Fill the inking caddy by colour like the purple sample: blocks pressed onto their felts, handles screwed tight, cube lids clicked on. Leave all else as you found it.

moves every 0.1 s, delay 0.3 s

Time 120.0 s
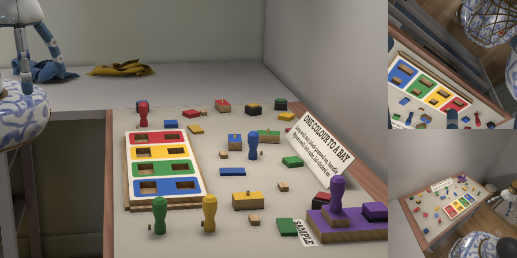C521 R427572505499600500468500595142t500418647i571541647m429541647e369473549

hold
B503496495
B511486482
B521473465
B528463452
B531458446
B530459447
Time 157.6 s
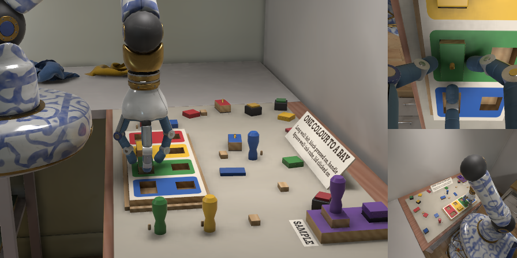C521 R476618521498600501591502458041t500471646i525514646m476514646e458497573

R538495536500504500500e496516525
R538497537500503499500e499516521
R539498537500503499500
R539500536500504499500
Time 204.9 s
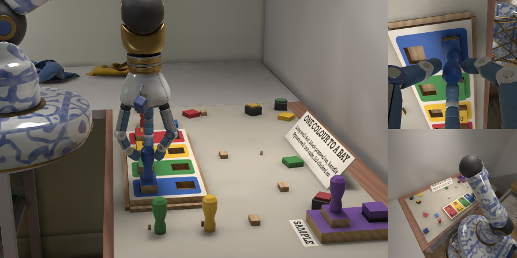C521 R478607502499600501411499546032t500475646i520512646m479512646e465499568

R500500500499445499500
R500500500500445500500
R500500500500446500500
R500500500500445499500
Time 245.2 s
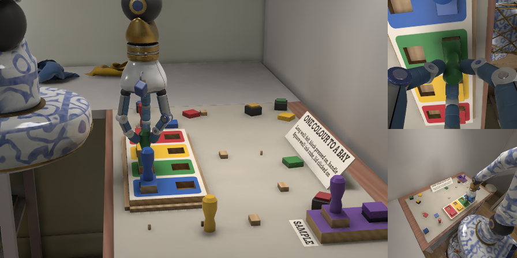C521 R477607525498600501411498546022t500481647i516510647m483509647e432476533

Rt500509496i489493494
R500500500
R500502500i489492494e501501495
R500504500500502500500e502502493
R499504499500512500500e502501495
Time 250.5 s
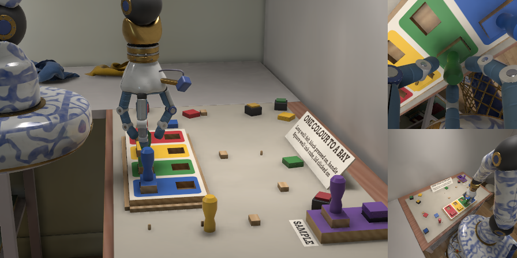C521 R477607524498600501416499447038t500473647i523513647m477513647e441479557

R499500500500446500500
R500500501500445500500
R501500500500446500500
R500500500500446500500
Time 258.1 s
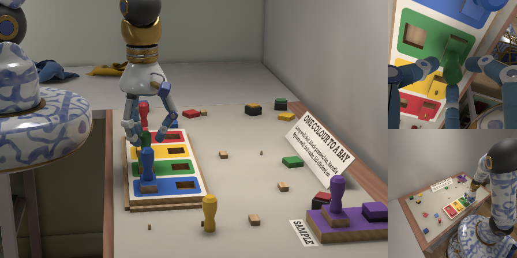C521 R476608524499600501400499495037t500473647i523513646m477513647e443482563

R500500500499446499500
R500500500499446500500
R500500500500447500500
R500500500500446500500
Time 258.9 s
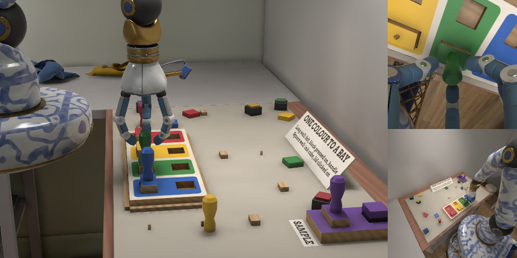C521 R476608524499600501507501400038t500473647i524513646m477514647e438478550

R500500500500446500500
R500500500500445500500t500503500i498499500m503498500
R500500500500446500500t500509500i493496500m507496500
R499500500500448500500t500512500i490495500m511494500
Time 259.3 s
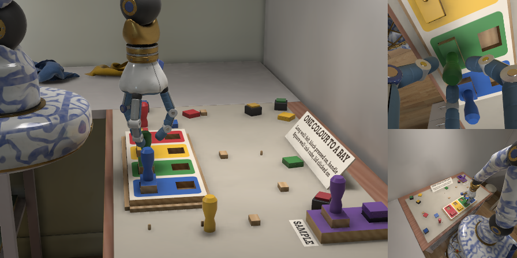C521 R476608525499600501576501435038t500473647i524513646m477514647e436477546

R499500500500457500500t500506500i495497500m504497500
R500500500500467500500t500504498i495497498m506496497
R500500500500482500500t500507496i492495495m511494494
R500500500500494500500t500510495i488493493m515492492
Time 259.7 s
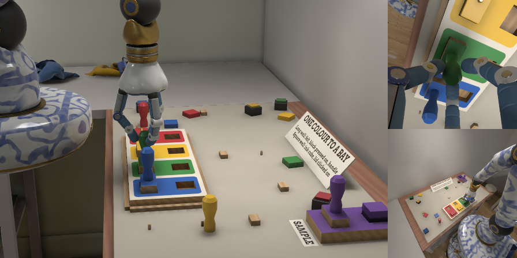C521 R476608525499600501600501507022t500482647i517510647m483510647e435477542

Rt500508496i491495495m512494494
Rt500506497i494497497m509495496
hold
R500502500
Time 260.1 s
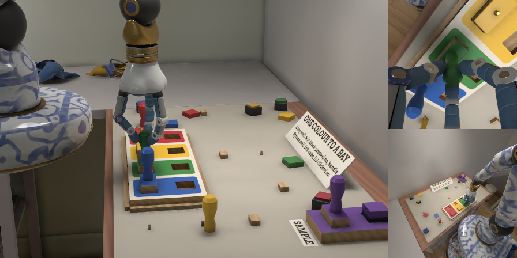C521 R476608525499600501596501529019t500483646i515509645m484509646e435476541

R500504500500502500500
R500503500500510500500
R500502501500521500500t500507497i493496497m510494495
R500502501500533500500t500508497i491495496m512493494
R500503501501541500500t500509496i490495495m513493493
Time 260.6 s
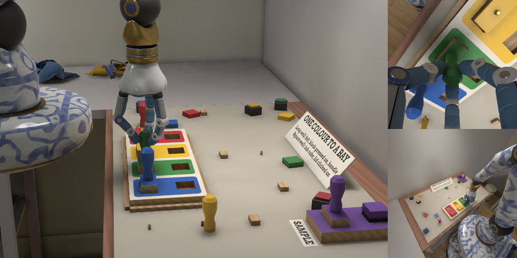C521 R476608525499600501596501528020t500482646i515509645m484509646e435477541

R501502501501544501500
R501502501500546501500
R501502501500546500500
R500502501500546500500
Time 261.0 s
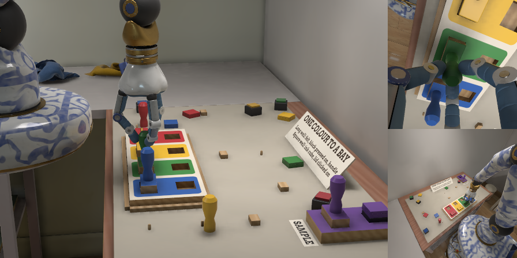C521 R476608525499600501599501486019t500482646i515508645m484509646e436477543

R500502500500547500500
R500502500500545500500
R500502500501541500500m512492494
R500502500501536500500e507503510
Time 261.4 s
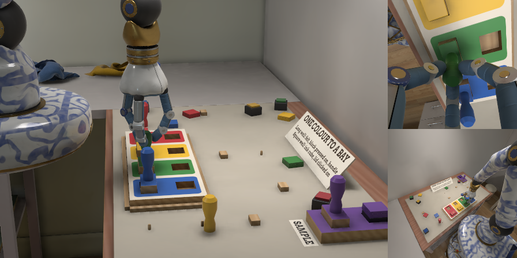C521 R476608524499600501569502428019t500483645i515508645m485509646e437477546

R501502500500534501500
R501502501500533501500
R500502500500532500500
R500502500500533500500i489497495m511490494
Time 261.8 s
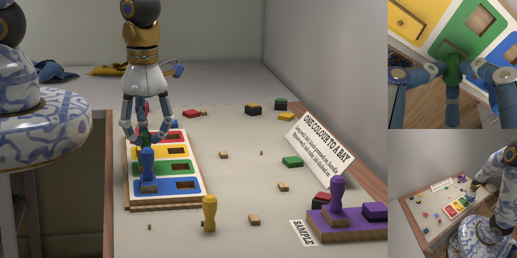C521 R476608524499600501517502401019t500483645i516508645m485509646e439478549

R500502500500533500500
R500502500500532500500i487499495m509489494
R500502500500525500500
R501500500500488500500
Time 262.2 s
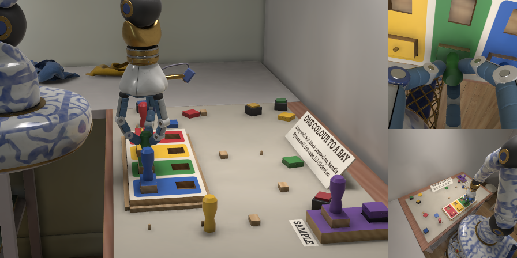C521 R477608524499600501470501405019t500483645i517506645m486510645e440479553

Ri485501495m507487494
hold
hold
hold
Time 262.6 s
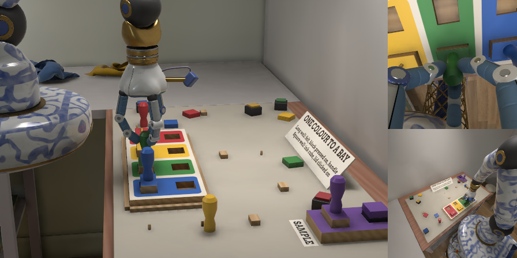C521 R477608524499600501452500412019t500483645i517507645m486510645e441479554

R499502500
R499504500500502500500t500512494i484496493m515487491
R499503500500506500500t500513494m515486490
R500503501500510500500i483496492m516486490
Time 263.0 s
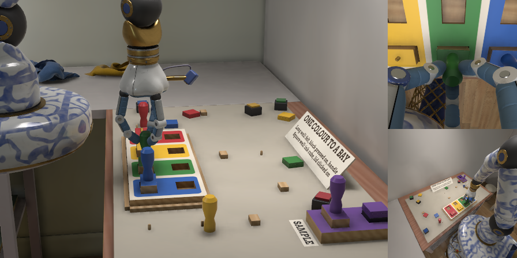C521 R477608524499600501459500409019t500483645i515508645m484509646e441479554

R500503500500512500500
R500503500500512500500
R500503500500510500500m514484490
R500500500500500500500
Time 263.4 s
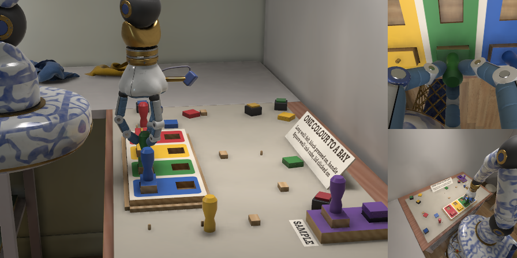C521 R476609524499600501453500412018t500484645i516507645m485510645e441479554

R501500500500496500500i480499492m512483491
hold
hold
hold
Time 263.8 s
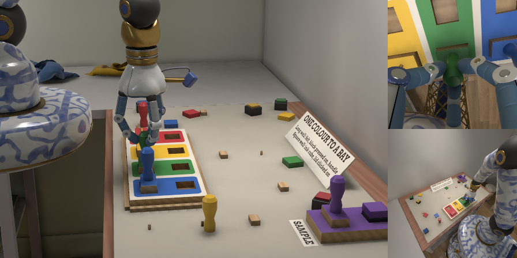C521 R476609524499600501445500417018t500483645i517506645m486511645e441479555

R500502499500503500500i480499492m512482490
R499504499500505500500
R499503499500506500500
R500503499500507500500
R500500500500499500500i479501492m511481491
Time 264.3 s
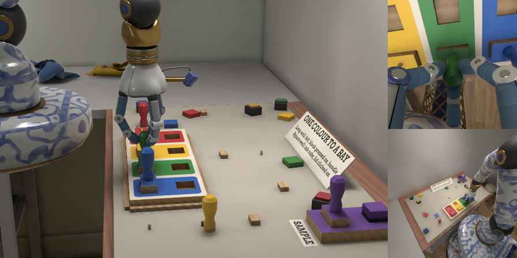C521 R476609524499600501446500416018t500483645i516507645m486510645e441479555

hold
hold
hold
Ri479502492m512480490
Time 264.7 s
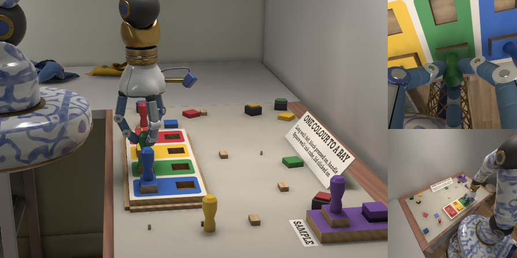C521 R476609524499600501443500418019t500483645i517506645m486510645e441479555

R501502500500499500500
R501503500500494500500
R500503500500491500500t500508497i489498496m509491495
Rt500501499i498500499m502498499
R500502500t500499500i501500500m500501500
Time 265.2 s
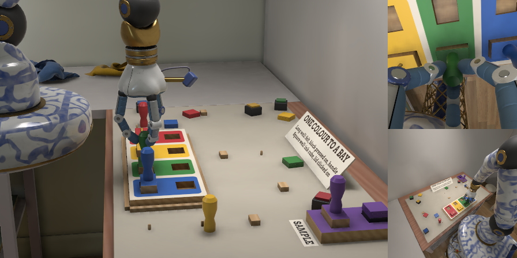C521 R476609524499600501445500416018t500483645i516507645m486510645e441479555

R500500500t500498500i502500500m499501500
Rt500498500i502501500m499501500
Rt500498500i502501500m499501500
Rt500493500i506504500m494504500
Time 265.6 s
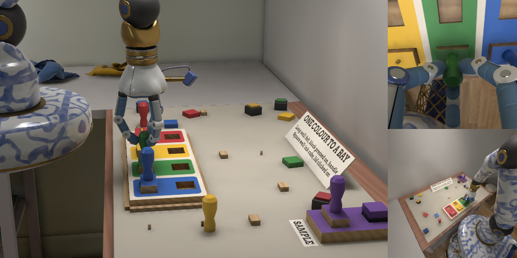C521 R476609524499600501453500412021t500482646i517508645m484510646e441479554

Rt500493501i505505501m493503500
Rt500494501
Rm497501501
R500497500i501502501
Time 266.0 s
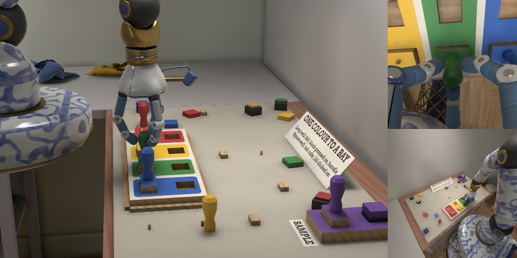C521 R476609524499600501452500412030t500477646i521510645m481513646e440479554

R500492500t500499500
R500485500
R500477500
R499474500m499500500
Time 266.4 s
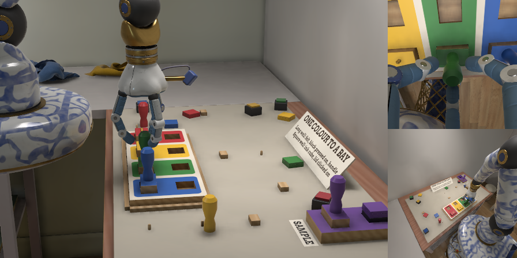C521 R476608524499600501452500412039t500473647i524513646m476514647e440479554

R499479500
R500487499
R501494499
R500498500
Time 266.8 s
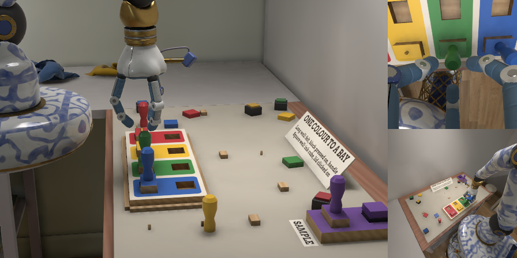C521 R476598524500600501452500412040t500472647i524514647m476514647e431475553

hold
hold
B500498500
B500491500
B500479500
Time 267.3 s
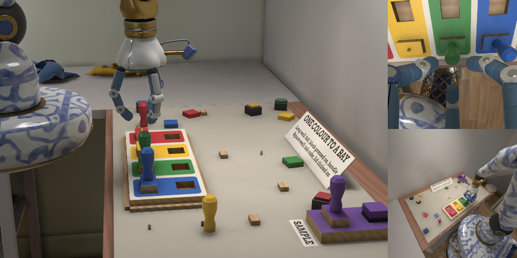C521 R476596524500600500452500412040t500472647i524514647m475514647e428474552

B500466500
B500457500
B500452500
B500451500
